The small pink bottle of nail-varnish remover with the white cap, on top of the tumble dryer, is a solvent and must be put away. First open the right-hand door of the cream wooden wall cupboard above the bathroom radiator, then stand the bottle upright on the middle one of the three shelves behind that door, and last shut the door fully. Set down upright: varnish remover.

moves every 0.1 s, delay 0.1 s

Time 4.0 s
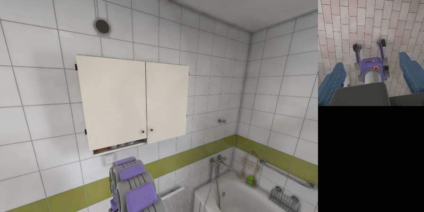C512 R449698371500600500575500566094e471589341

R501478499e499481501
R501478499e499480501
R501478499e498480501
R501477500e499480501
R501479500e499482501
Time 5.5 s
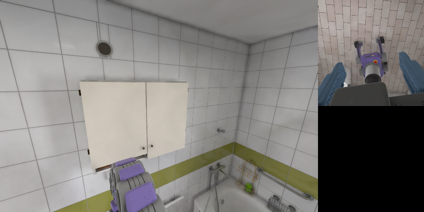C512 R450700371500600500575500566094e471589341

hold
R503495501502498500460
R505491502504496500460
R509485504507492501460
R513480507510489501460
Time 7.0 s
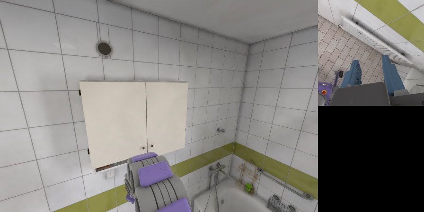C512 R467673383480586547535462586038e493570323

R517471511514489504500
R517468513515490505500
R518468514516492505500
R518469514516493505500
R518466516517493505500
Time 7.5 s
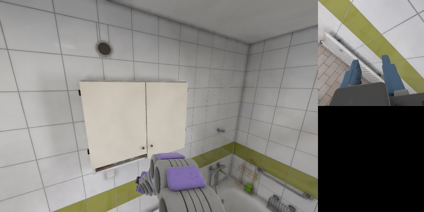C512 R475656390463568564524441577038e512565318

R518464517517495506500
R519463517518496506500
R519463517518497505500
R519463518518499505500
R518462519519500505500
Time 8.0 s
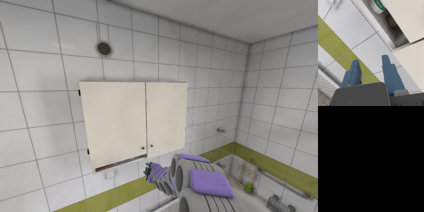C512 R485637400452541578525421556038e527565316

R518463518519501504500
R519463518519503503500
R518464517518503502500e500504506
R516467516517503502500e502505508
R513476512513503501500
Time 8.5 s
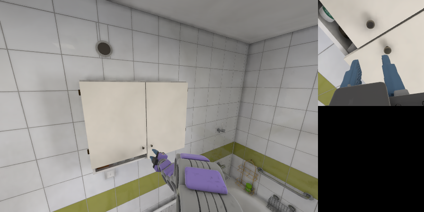C512 R495616411454507588531408524038e530566318

R508484507509502501500
R503492502
hold
hold
hold
hold
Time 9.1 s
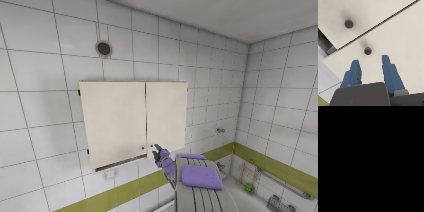C512 R497613414455500590532407516038e530567319

hold
R500497498
R500497497
hold
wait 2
R497498502500500500494
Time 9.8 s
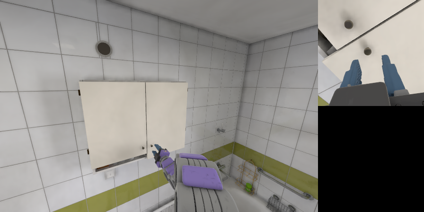C512 R497612414456500590532407516038e530567319

R494499506
R490499512
R488499515
R490499513
R493499508
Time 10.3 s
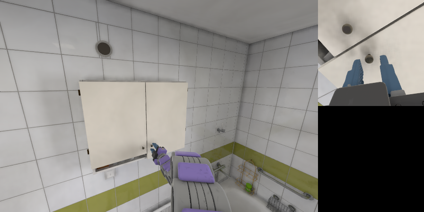C512 R493613421455500589532407516032e526569324

R497498504
R498498501
R498498500
R499498500
hold
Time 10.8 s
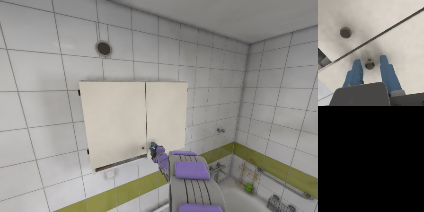C512 R491613423455500590532407516032e525569326

R500499498500500499475
hold
R500498498
hold
hold
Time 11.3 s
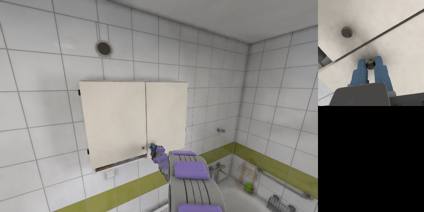C512 R491613423455501590532407516016e525569326

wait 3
R503497494
R506497489500499500500
R512497482499498500500
R518497475499497499500
R525497469498495498500e526492479
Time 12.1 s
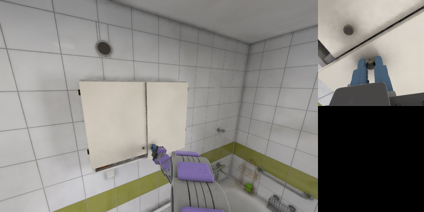C512 R495613417452502588531407519016e531567321

R531498465497494498500e530491476
R536498465498494497500e528491476
R538497467498495497500
R541497470498495497500
R544497472498494496500
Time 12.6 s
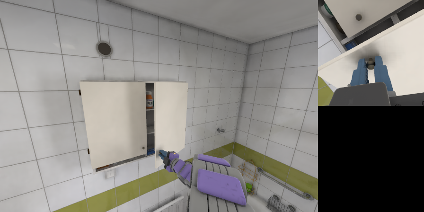C512 R509613401442508581524407527016e543563311

R546498475498494496500
R547498478498495496500
R549498482499496496500
R550498485499497496500
R551498489499498495500
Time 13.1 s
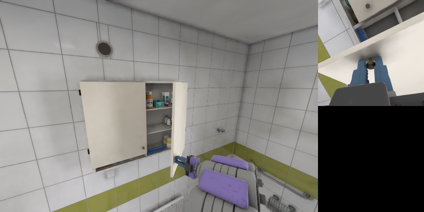C512 R536613387432517571511407534016e558561308

R551499492499498495500
R551499496500498495500
R551499499501498495500
R552499503501499494500
R551499507501499495500
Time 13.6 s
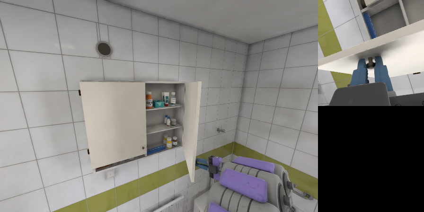C512 R560613383429525566500407536016e573563308

R548499510501499494500
R544498512502499494500
R536498512502499495500
R528498510502500496500
R518498507
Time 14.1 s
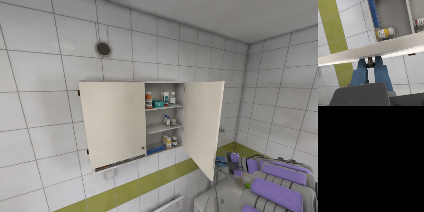C512 R585614387428531562490407535016e594570309

R510498504501501498500
R503498501
hold
hold
R499498499500499500518
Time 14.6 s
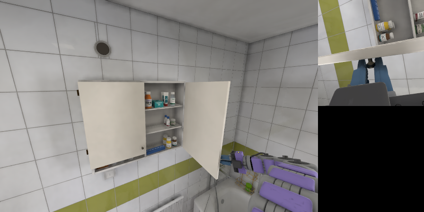C512 R590614389429532563487407534016e598573309

hold
R499499499500500500500
hold
hold
hold
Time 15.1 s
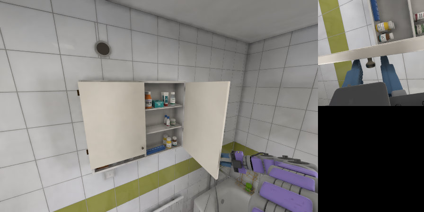C512 R590613389429532562487407534034e598573309

R502498497
R506496493
R513496486
R521498479
R522506473499501501500
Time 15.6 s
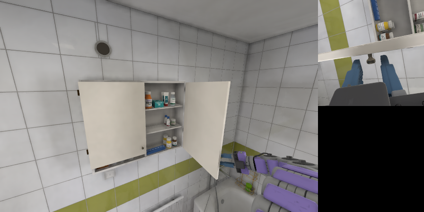C512 R594613386429533562487407534034e601573307

R515518471497501502500
R500527473495502503500
R484534476492503505500
R473537478490504506500e489500498
R468539478489503506500e488502498
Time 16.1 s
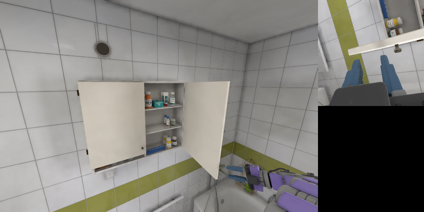C512 R597624372430533563494409541034e603575300

R465539479489503506500
R466539481488503506500
R464539488489503506540
R464539496489503505540
R466539505489503505540
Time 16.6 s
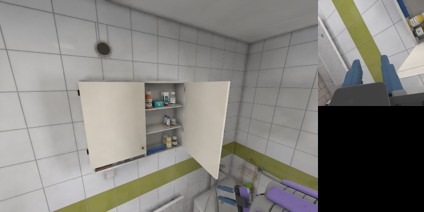C512 R580645363430536562509418557039e596578300

R469538514489503506540
R474539521489503506537
R475540525490504506500
R475541525490504505500
R472539522491504505500
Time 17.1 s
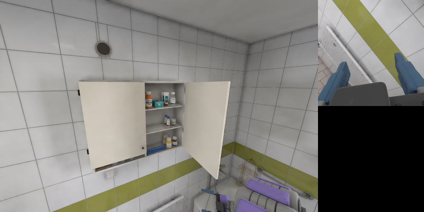C512 R563670373429540559523434572088e591593318

R468539519492504505500
R466539516492504504500
R464538514493503504500
R464538513494503503500
R463536511494503503500
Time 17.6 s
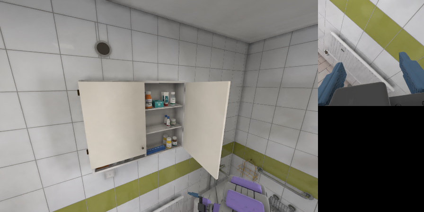C512 R547690381428541556531447579094e587607331

R461536508494503503500
R460536505494503503500
R459535503494503503500
R457535500494502503500
R457533499494502503500
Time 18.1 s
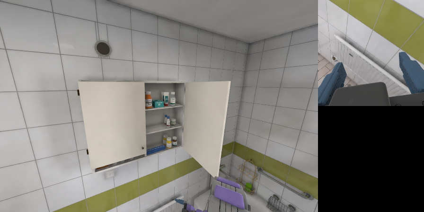C512 R526710386428543555538458582094e577625343

R457532497495502503500
R456530493495503503500
R456528491495503503500
R455528488494502503500
R455526486494502504500e471532508
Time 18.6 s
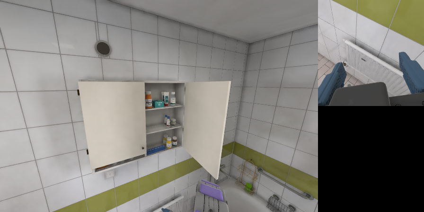C512 R502728384428544554544470584094e562643352

R454524483495502504500
R455522480495503504500
R454519477494503504500
R454517474493503504500
R455515472494502504500
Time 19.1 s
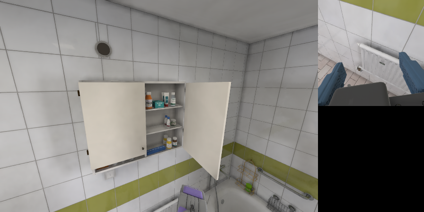C512 R478743375427545552550483585094e542661356

R457512470494502504500
R460510469493503505500e460518493
R467507473494503504500e467514492
R478503481497502503500
R488500488498500502500
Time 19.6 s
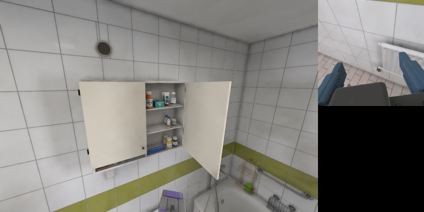C512 R456749360426546550555497583094e520670353

R496500494
R499499498
hold
hold
B503501503
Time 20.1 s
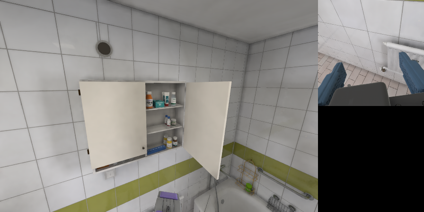C512 R453750358426546549555500583094e517671352

B510504514
B521509529
B532515543
B541520555
B547523564
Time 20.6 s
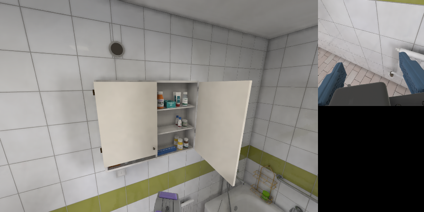C512 R451750357425545549555500584094e518671350

B551525570
B552526571
B551525570
B548523565
B542520557
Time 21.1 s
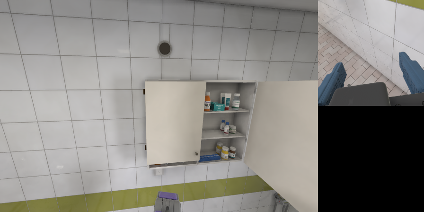C512 R452750357426546549555500584094e521671350

B533516545
B523511532
B512505516
B506501508
B510502513
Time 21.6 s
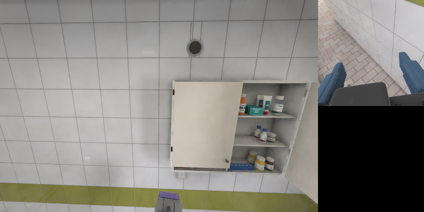C512 R454750358426546549555500583094e519671353

B520504526
B530508539
B539511551
B548513561
B553514568
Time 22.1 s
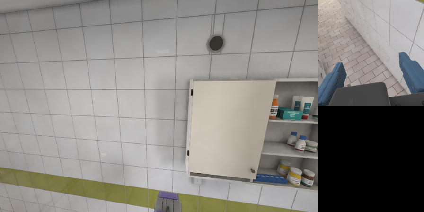C512 R452750357425545549555500584094e519671350

B557515573
B558515575
B558515574
B555514571
B551513565
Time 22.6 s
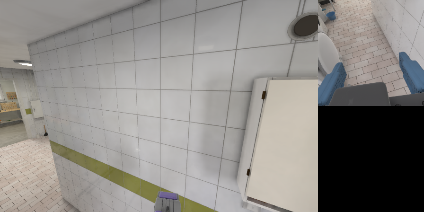C512 R452750357426546549555500584094e520671349

B545512558
B537510548
B528507536
B518503523
B508501510
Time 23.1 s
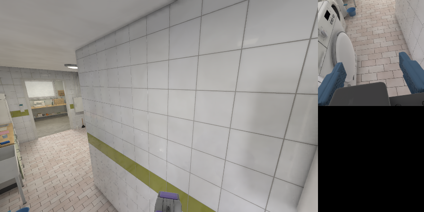C512 R454750357426546549555500583094e519671351

B506501508
B512504517
B522508530
B531511542
B539514553
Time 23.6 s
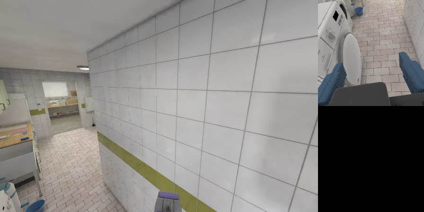C512 R452750357425545549555500584094e518671351

B545517562
B551519569
B554519573
B556520577
B555520577
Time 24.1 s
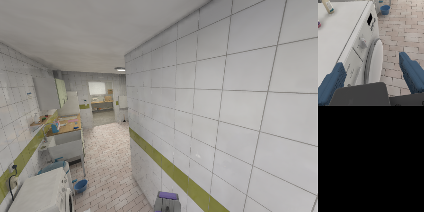C512 R452750357426546549555500584094e520671349

B553519573
B550518569
B545516561
B539513553
B531510543
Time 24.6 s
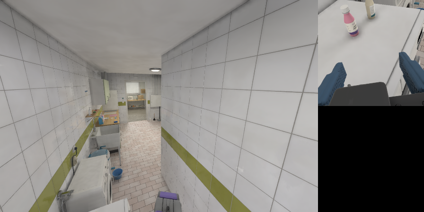C512 R453750357426546549555500584094e520671350

B522508531
B513504517
hold
hold
hold
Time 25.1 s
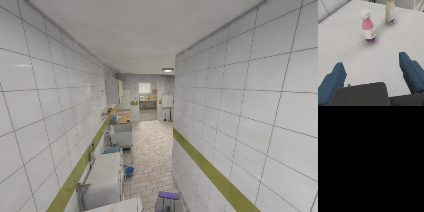C512 R454750358426546549555500583094e518671353

hold
hold
hold
R495502501
R488506505
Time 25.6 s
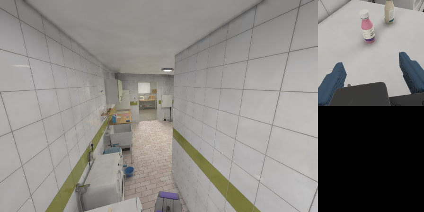C512 R453750358426545549555500583094e516671352

R479511511
R471516516
R465520519
R464522519
R465520519500502500500
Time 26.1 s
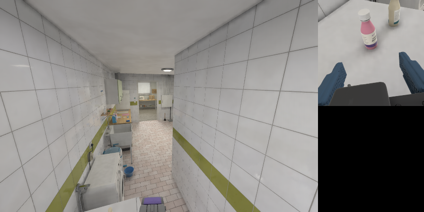C512 R438759366425545548554500584094e498675352

R468517518
R477512512
R485506507
R494502503
hold
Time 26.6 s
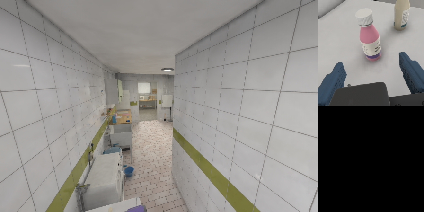C512 R426767373425545549555501583094e478680348

hold
hold
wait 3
R502499500
hold
hold
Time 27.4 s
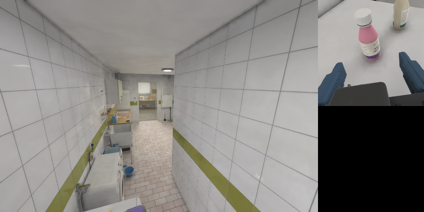C512 R426767374426545550556500583094e478680348

hold
R495500503
R488502508
R479505514
R473506518501501500478
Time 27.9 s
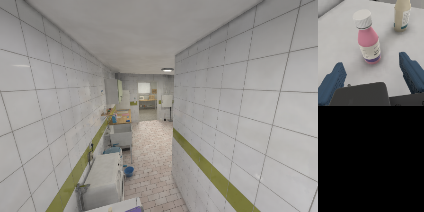C512 R422769377426545549556500583094e475681348

R470505517
R473505516
R478503514
R483501511
R489500508
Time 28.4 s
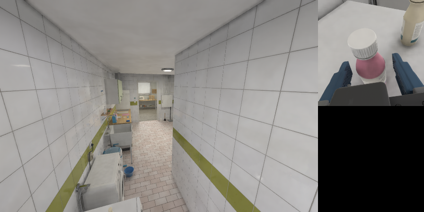C512 R408772386426545550556500583072e463686345

R493498505
hold
R500499499
R501499499500500500460
hold
